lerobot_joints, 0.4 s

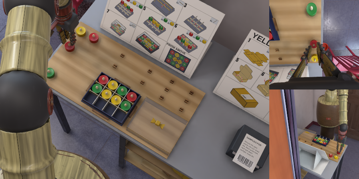R joints -14 44 41 62 0 32 34, 656 153 66, 0 0 -100, 34 94 0, 20. Torso joints 410. Camera 2 -177 1347, 37 3 -93, 20 -98 5
{"j1.pos": -13.7, "j2.pos": 44.5, "j3.pos": 41.3, "j4.pos": 62.0, "j5.pos": 0.0, "j6.pos": 31.8, "j7.pos": 33.8, "grip.pos": 15, "t1.pos": 409.5}

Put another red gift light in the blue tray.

{"j1.pos": -13.7, "j2.pos": 46.7, "j3.pos": 41.2, "j4.pos": 60.7, "j5.pos": -0.1, "j6.pos": 31.1, "j7.pos": 33.9, "grip.pos": 5, "t1.pos": 409.5}
